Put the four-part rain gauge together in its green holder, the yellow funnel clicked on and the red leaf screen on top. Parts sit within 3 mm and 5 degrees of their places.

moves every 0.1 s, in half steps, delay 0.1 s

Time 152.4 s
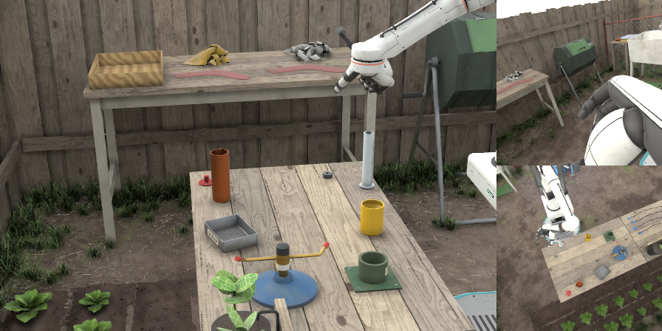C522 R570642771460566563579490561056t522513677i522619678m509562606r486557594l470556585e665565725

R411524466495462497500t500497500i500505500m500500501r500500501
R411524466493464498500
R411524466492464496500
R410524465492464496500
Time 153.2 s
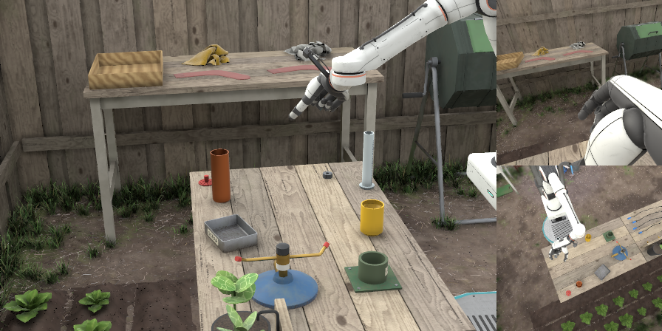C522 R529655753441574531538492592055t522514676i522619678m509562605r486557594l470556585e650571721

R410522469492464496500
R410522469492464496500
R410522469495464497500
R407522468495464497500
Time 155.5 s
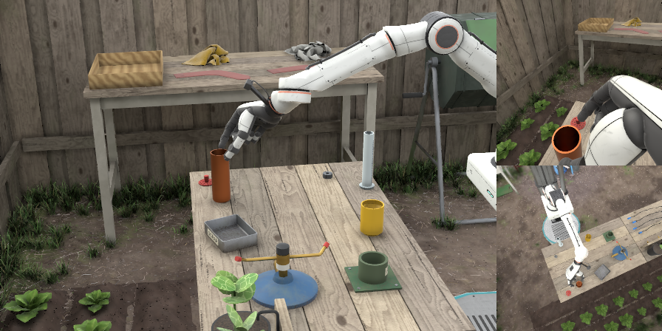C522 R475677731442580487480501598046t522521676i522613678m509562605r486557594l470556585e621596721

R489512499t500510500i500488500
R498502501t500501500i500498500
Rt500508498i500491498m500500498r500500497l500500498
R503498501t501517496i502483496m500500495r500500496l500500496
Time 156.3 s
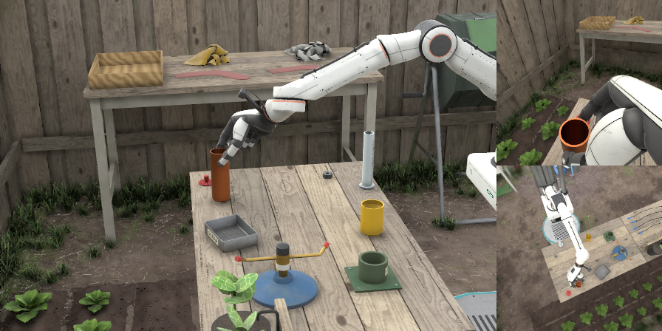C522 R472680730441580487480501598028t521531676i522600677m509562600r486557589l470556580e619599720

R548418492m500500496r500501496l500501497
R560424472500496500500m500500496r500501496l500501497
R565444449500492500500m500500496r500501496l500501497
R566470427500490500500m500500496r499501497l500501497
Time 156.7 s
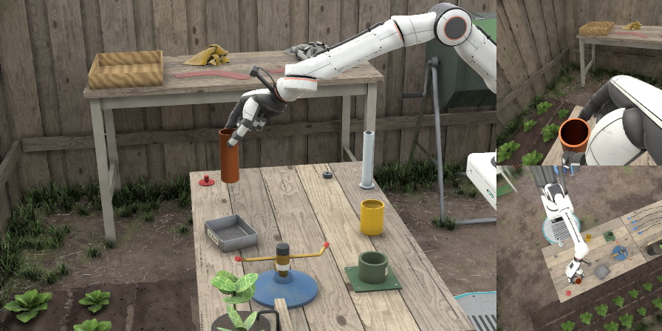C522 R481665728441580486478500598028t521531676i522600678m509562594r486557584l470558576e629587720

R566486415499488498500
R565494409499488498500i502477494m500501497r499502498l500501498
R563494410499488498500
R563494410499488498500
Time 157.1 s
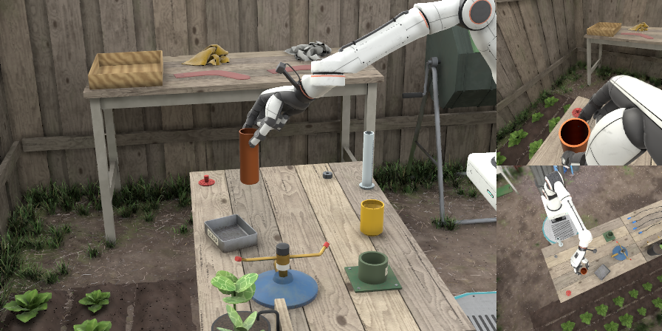C522 R496660711442579482470500596028t521531676i522600677m509562590r486559581l469559573e641577717

R563494410499488498500m500501500r500502499
R563496411499488498500
R563496411499488498500
R563496410499488498500
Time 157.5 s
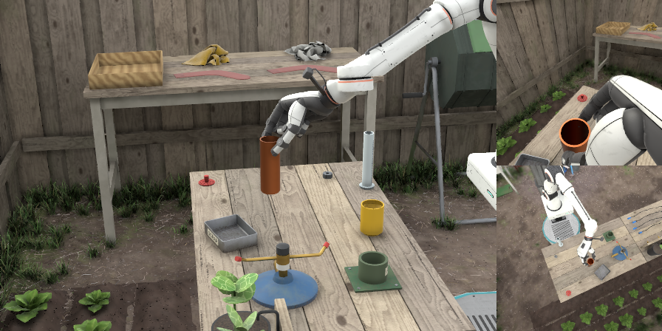C522 R509660691444580478463500593029t521531676i521600677m509564589r486561580l469559572e650572713

R563494410499486498500
R565494409499486498500
R563494411497488499500
R563496411497488499500
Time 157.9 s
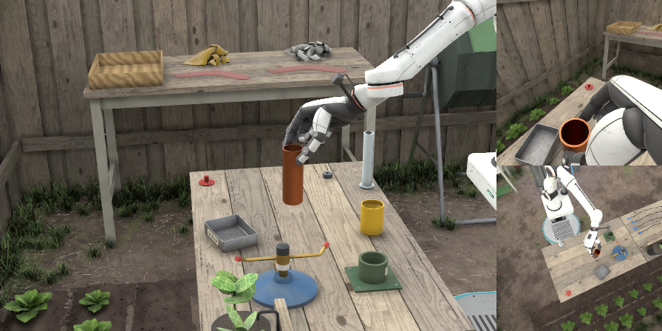C522 R524659672446580473455500589029t521531676i521600677m509564589r486561579l469559572e658569710

R563496410499486498500
R563494410500486500500
R563494410500486500500
R563496411499488498500
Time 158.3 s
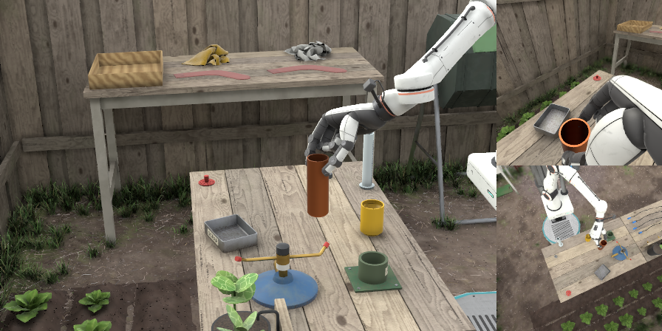C522 R537658652449580468447499585029t521531676i521600677m509564589r486561579l469559572e664568707

R563496411497488499500
R561498412497486499500
R563500411499486498500
R558506415499488498500
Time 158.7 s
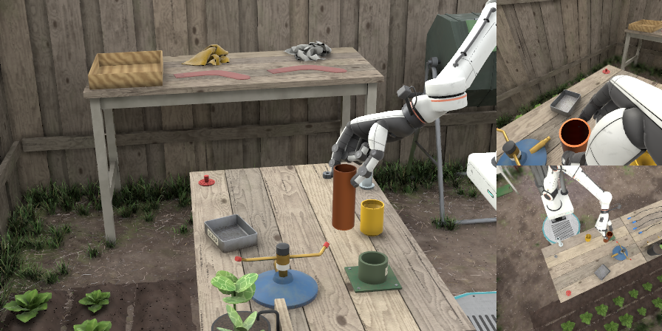C522 R551657633452580464440500580029t521531676i521600677m509564589r486561579l469559572e668568703

R553512423497488499500
R537516448
R523518469500494500500
R511512488
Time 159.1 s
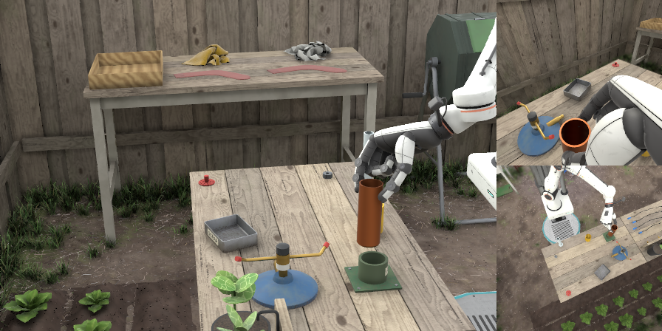C522 R563660617454580461435500576029t521531676i521600677m509564589r486561579l469559572e670569698

R504502499
hold
hold
R502502499501500502500
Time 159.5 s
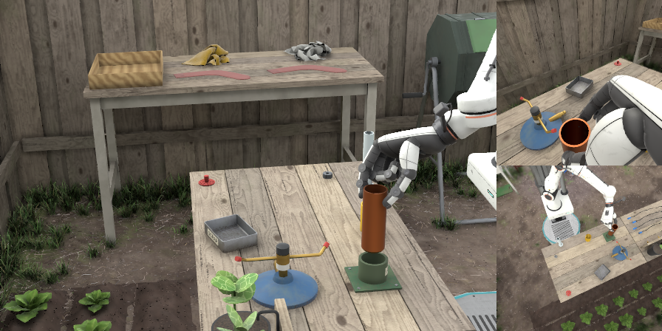C522 R564662615455580460433500575029t521531676i521600677m509564589r486561579l469559572e670570697

R503508497504500505500
R505512496506500506500
R505512496507500508500
R503516497
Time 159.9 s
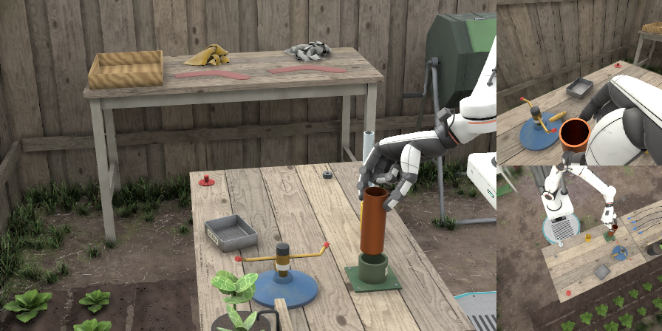C522 R564664614453580462433496574029t521531676i521600677m509564589r486561579l469559572e669571695

R502518499501500504500
R501520502
R503520503500500500500
R501510502
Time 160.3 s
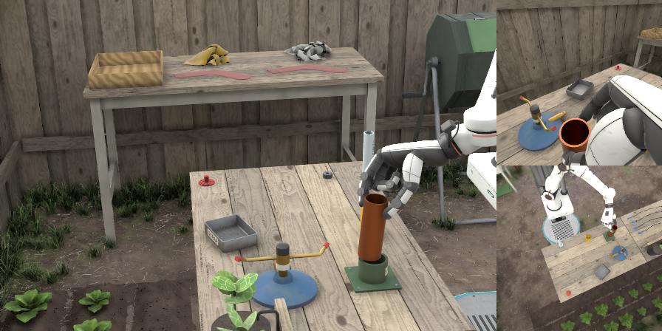C522 R564668614450579464434492574029t521531676i521600677m509564589r486561579l469559572e668572692

hold
hold
hold
R501492502
R501476502
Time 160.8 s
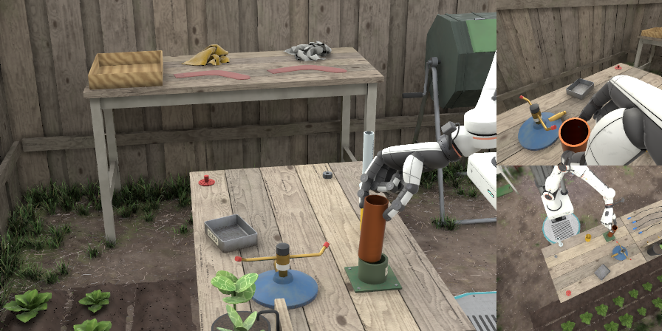C522 R565668614450579464433492574029t522531676i522599677m509564589r486561579l469559572e668572692

R501464502
R501462504
R501478504
hold
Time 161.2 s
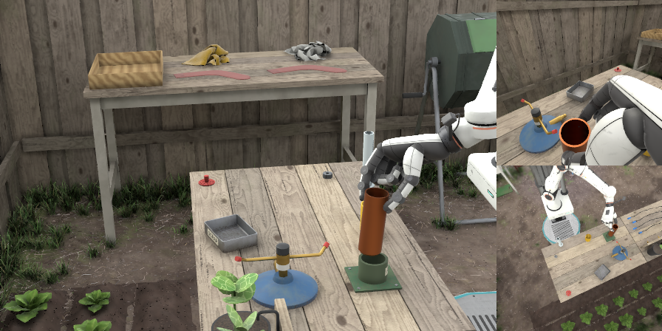C522 R565663614451579464433492574029t522531676i521599677m509564589r486561579l469559572e669571694

hold
R501498502497500497500
R501498502494500494500
R499498503492500494500
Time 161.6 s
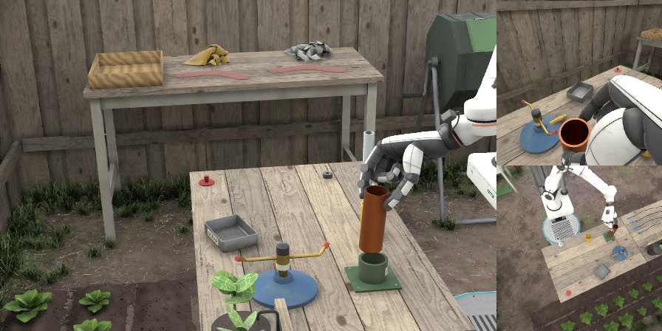C522 R564662614451579463433493574029t522531676i521599677m509564589r486561579l469559572e669571695

R501498502494500496500
R503498503497500497500
hold
hold
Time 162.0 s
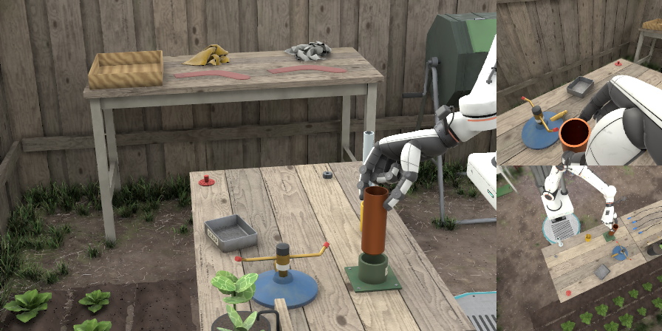C522 R564662613454579460433499575029t522531676i521599677m509564589r486561579l469559572e669570696

R501498502
hold
hold
R501508504499500498500
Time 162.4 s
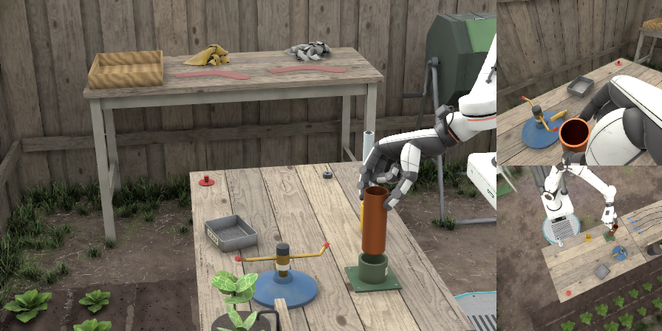C522 R564663614454580460433499575029t522531676i521599677m509564589r486561579l469559572e669570696

R501520504
R501524504t500525495
R503520501
R503518501
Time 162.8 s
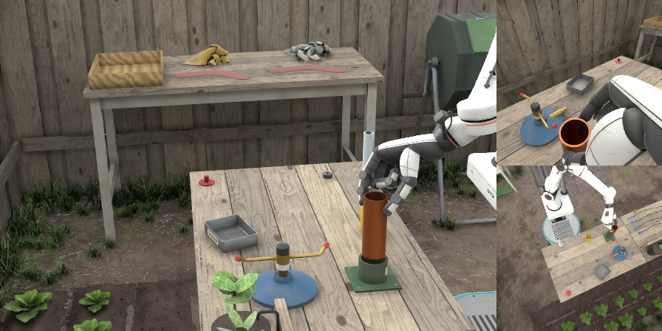C522 R564667614455580460433500575029t521531676i521600677m509564589r486561579l469559572e668571694

R503518501
R501510504
Rt503525494
hold
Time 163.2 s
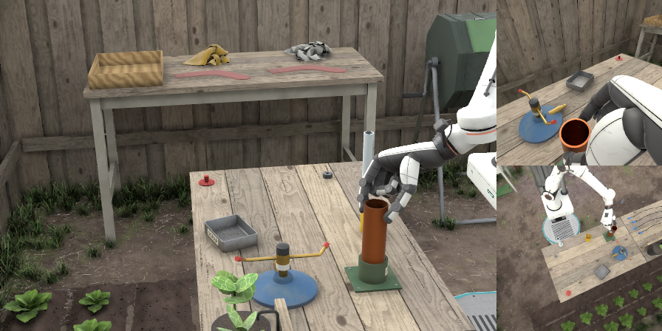C522 R564671614455580460433500574029t520531677i521600677m509564589r486561579l469559572e668572693

hold
hold
hold
R501508502502500499500
R501522502
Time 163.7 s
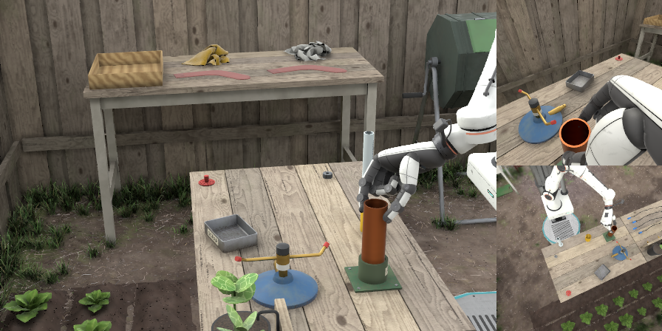C522 R564670614455580460433500574029t521531676i521600677m509564589r486561579l469559572e668572694

R501534502
R503536501t501519496i502483496
R503532501t501506499i501494499
R503524501499500498500t500499500i500501500
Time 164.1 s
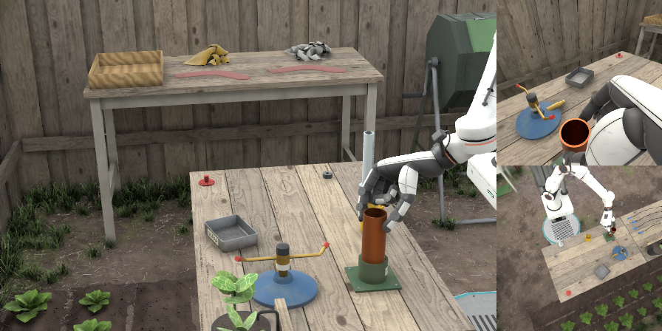C522 R564677614456580461433500575029t521531676i521600677m509564589r486561579l469559572e666574691

R501510502t500499500i500501500
Rt500498500i500501500
Rt500498500i500502500
Rt500494500i500506500m500499502r500499502l500499502
Rt500491500i500510500m500499508
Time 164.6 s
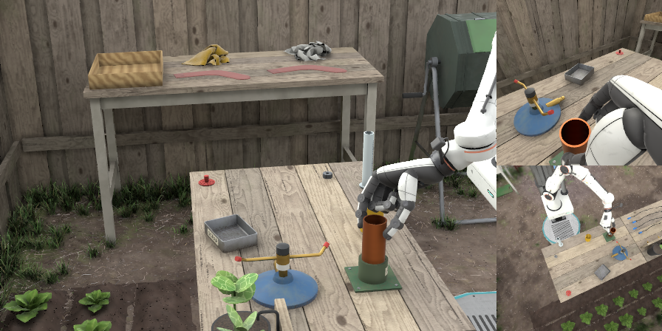C522 R564681613456581460433500575034t521528677i521602678m509564589r486561579l469559572e665575690

Rt500493500i500508500m500497511r500497508l501497507
Rm500498510r500498505l501498504
Rm500500508r500496506l501498508
Rr500498505
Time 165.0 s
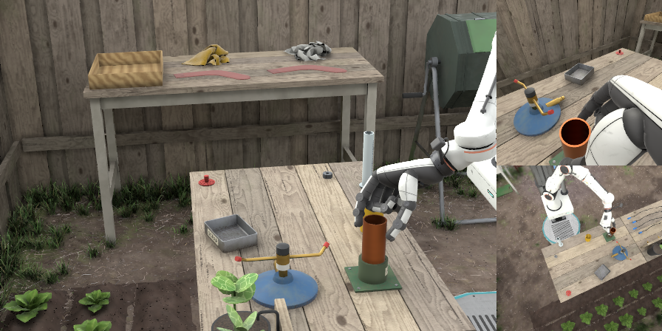C522 R564681613456581460433500575045t521520677i521612678m509561600r486558586l469556578e665575689

Rt500501500m500501503r500498504l501499506
R507482508r500500503
R515462514r500501502
R525444530500504500500r500501502
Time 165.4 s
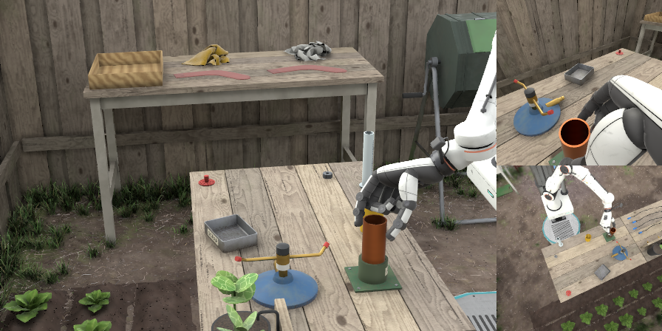C522 R565680614456581460433500575045t521521677i521612678m509562605r486556591l470555584e665574690

R530434547500508500500t500502500i500499500r500501502
R530446572500512500500t500506500i500495500
R527468592499520498500
R523488602501524497500i500496500
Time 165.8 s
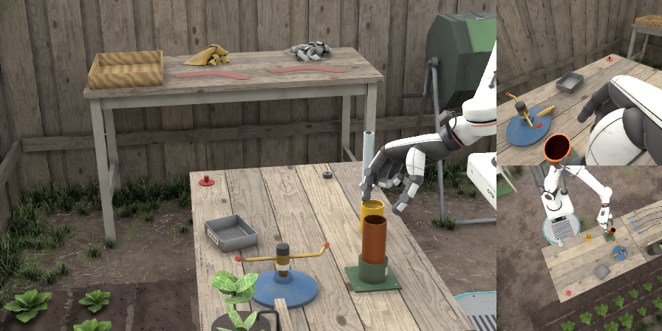C522 R570667624454581463437500578042t521523677i521610678m509562605r486557593l470555585e672568701

R523494606503526497500t501505499i501496500r500500499l500500499
R521496609501528497500t501500500i500500501r499500500l500501500
R521494607501528497500t500504500i500496500
R521496607503528497500t500498500i499500500r500500501l501500500
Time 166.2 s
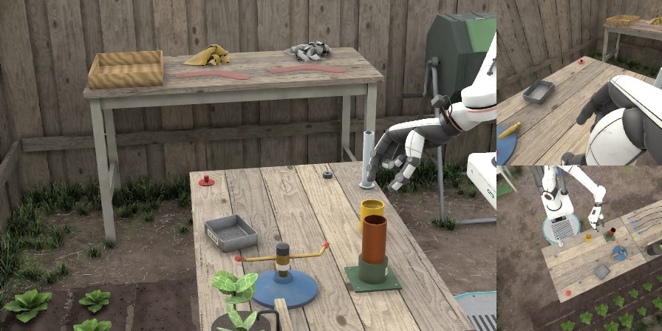C522 R574666647449581471453502588034t522529676i522606678m509562605r486557593l470555584e678564711

R521496607503528497500
R521496607501528497500i500501500
R521496609501528497500
R520496609503530497500
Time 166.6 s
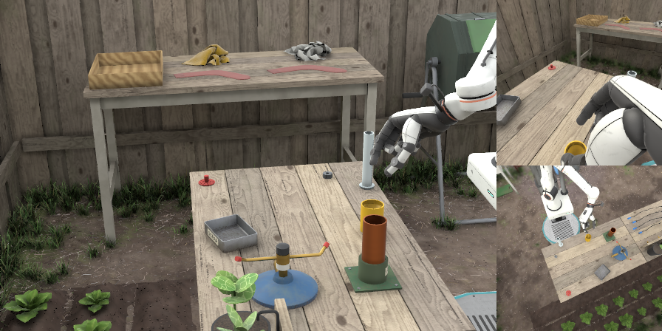C522 R578665670446582482471502596036t522527676i521606678m509562605r486557594l470555584e683562720

R519496608503530497500
R519496608503528497500
R521496609503528497500
R521496607501528497500
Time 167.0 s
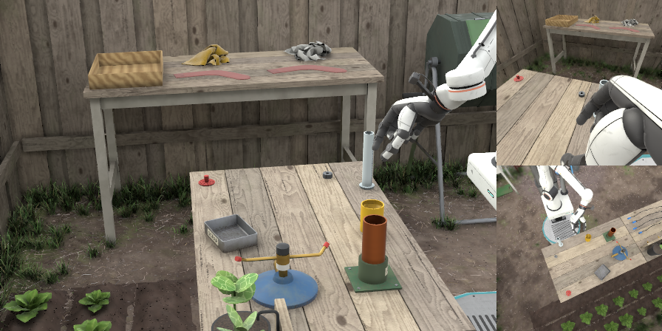C522 R581664694446584493491502600036t522527676i521606678m509562605r486557594l470555584e689561727

R519496608501530497500
R519496608503530497500
R519496608503528497500
R520496603503528497500
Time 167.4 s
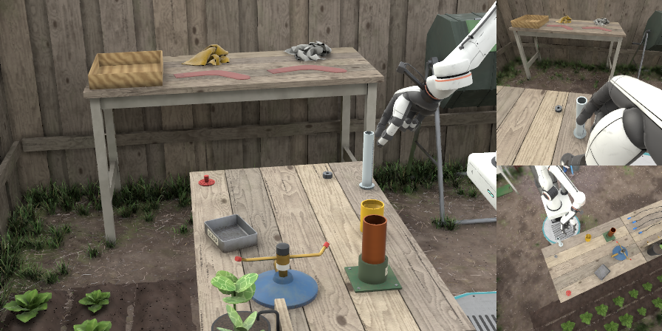C522 R585663721448585505513502599036t522527676i521606678m509562605r486557594l470555584e696561733

R516496594504526499500
R513498576504520499500
R509498554502514499500
R506498530502510499500
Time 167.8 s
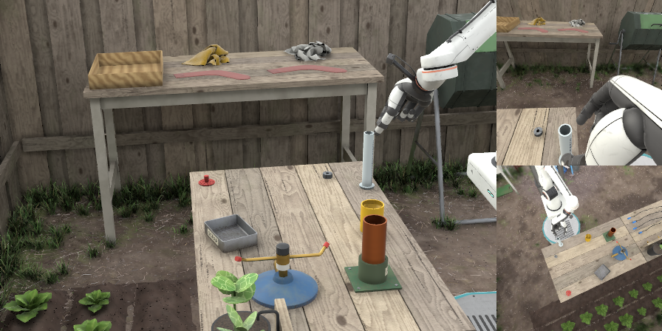C522 R588663738450586513527501596036t522527676i521606678m509562605r486557594l470555584e699561733

hold
hold
hold
hold
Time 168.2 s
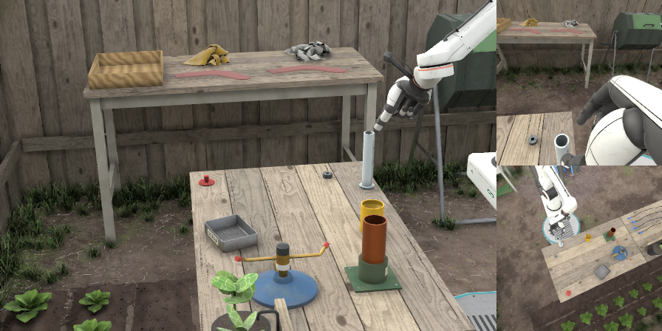C522 R589662742451586516531500595036t522527676i521606678m509562605r486557594l470555584e698561733

hold
hold
R498500501
hold
hold
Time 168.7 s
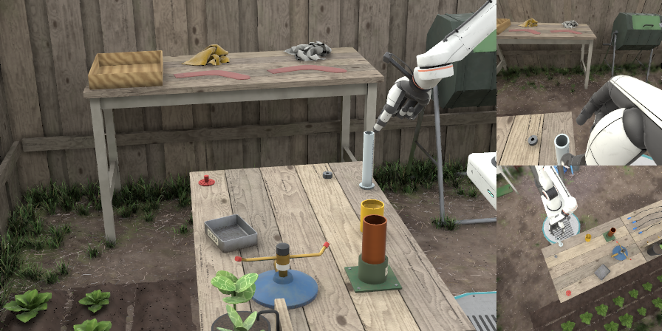C522 R588663742451586516531500595036t522527676i521606678m509562605r486557594l470555584e698561732

R501500502
hold
R499504503t500504500i500496500
R492516507
R482528510500498500500t500504500i500495500
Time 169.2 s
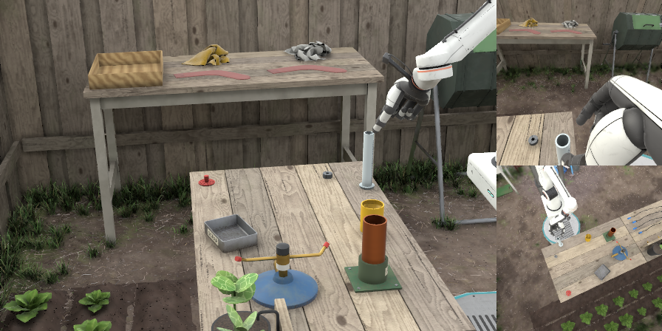C522 R588663742451586516531500595033t522528676i522604678m509562605r486557594l470555584e697561732

R476538510t500503500i500496500
R478538509t500507500i500492500
R484530508t500510500i500488500
R491520505t500510500i500488500
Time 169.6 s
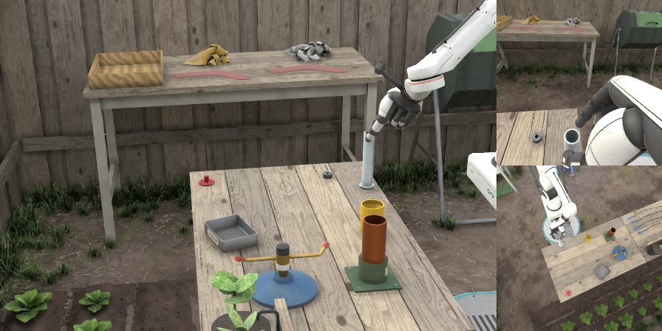C522 R583672744451586516530500595024t522535676i522597678m509562605r486557594l470555584e690561729

R497508503t499509500i500489500
Rt499508501i500495500
Rt500501499i500495498r500501499
Rt502508497i502489496m500500496r500501496l500501497
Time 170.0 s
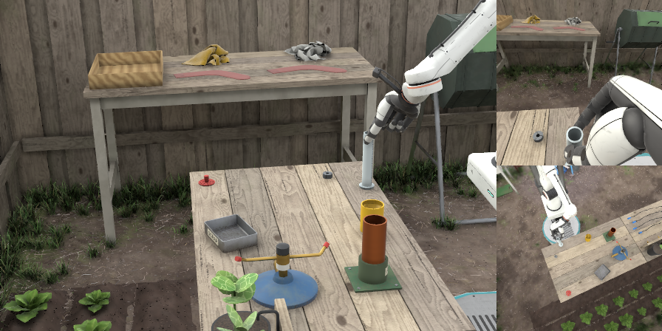C522 R582673744451586516530500595012t521542678i522589679m509562605r486557594l470555584e687561728

R500492500t502514495i503482494r500500496l501500496
R500472500t502516495i503485495m500500495r500500496l501501496
R500452494t501518495i502484495m500500495r500500496l501501496
R496442476500496500500r500500496
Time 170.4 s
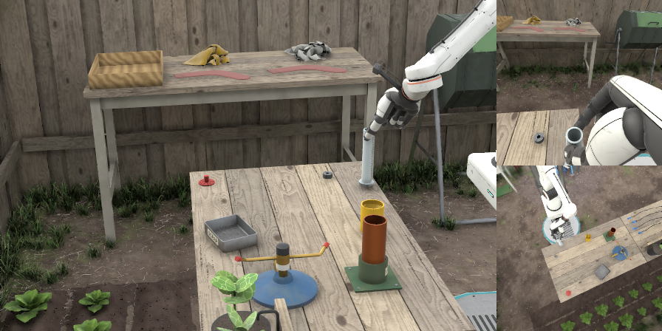C522 R582669744451586516530500595012t522541676i523587678m509562600r486557589l470556580e689561729

R492442452500490500500t501517496m500500496r500501496l500501497
R488452426500484500500m500500496r500501496l500501497
R485464410500482500500
R482470403500480500500m500500496r499501496l500501497
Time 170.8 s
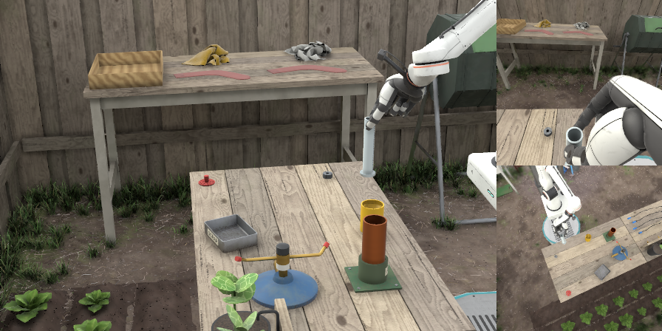C522 R581658731450586511522500598012t522541676i522587678m509563595r486558584l470558576e694561731

R482472401500480500500m500500496l500501497
R484470402498480501500
R484470402498478501500m500501497r500502498l500501498
R484470400498478501500
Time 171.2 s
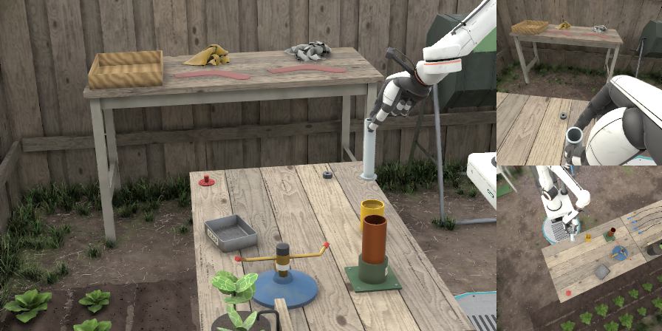C522 R577651709449586505508499600012t522541676i522587678m509563591r486558581l469559573e690561729

R482470401498478501500
R482470401498478501500
R484470400498478501500
R484470400498478501500
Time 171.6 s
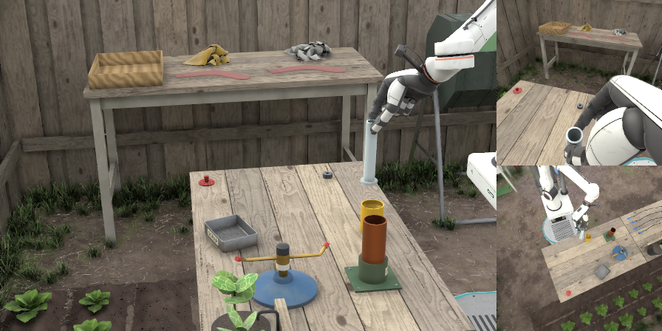C522 R574645686448586497493499600013t522541676i522587678m509564589r486560580l469560572e686561724

R482470401498478501500
R482470401498480501500
R482468401498480501500
R482468401498478501500
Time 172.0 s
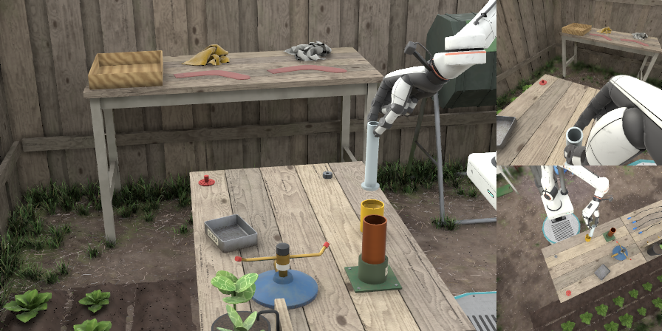C522 R571638664450586490479499598013t522541676i522587678m509564589r486560580l469560572e680562717

R484470402498478501500
R484470402496478501500
R482470401496478501500
R481472399498478501500
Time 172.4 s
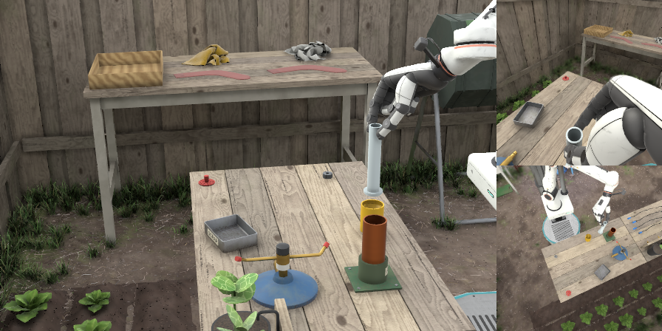C522 R568631642452586482464499593013t522541676i522587678m509564589r486560580l469560572e675565708

R482476401498478501500
R484482406498478501500
R486492420496482501500
R490504444497488503500
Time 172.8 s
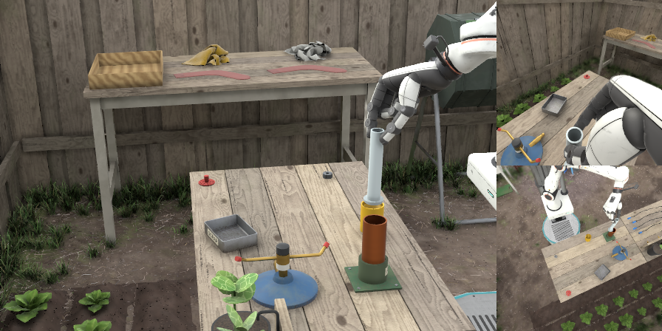C522 R565627620456586476451499587013t522541676i522587678m509564589r486560580l469560572e670569697

R494510468499492503500
R498506488
hold
R503498503498498501500
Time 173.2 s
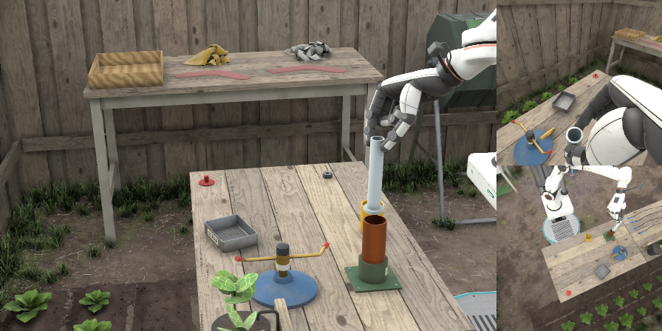C522 R564629614456586474447499585013t522541676i522587678m509564589r486560580l469560572e668572693

hold
R501498502
R501504502498500501500
R504514505497500499500
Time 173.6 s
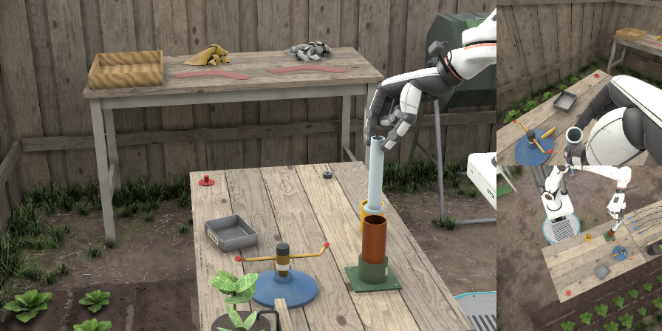C522 R564629614456586473446499584013t522541676i522587678m509564589r486560580l469560572e668572693

R506522506496500499500
R504522505
R503522503
R503520501
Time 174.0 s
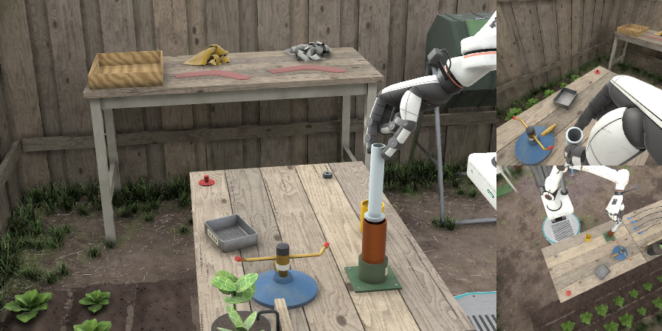C522 R564634614456585471446501584013t522541676i522587678m509564589r486560580l469560572e669571694

R503516503
R501506504
hold
hold
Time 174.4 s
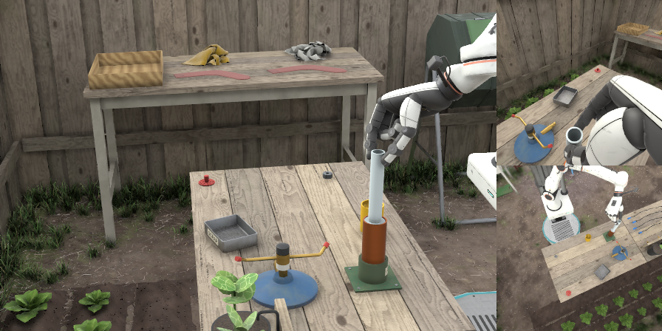C522 R564637614456585471446501584013t522541676i522587678m509564589r486560580l469560572e669571694

hold
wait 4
R503514503
R503532503
R503554501499500498500
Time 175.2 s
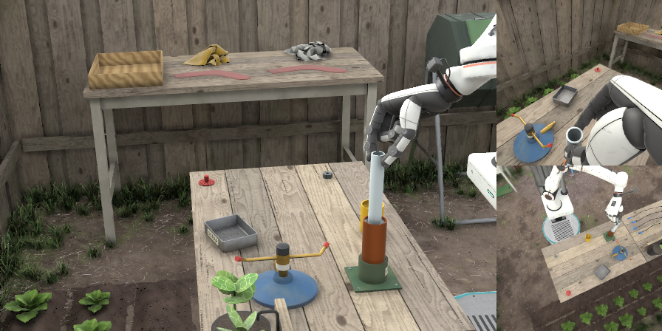C522 R565639614457585471446501584013t522541676i522587678m509564589r486560580l469560572e669571694

R503568501
R501580504
R501582504
R503578503
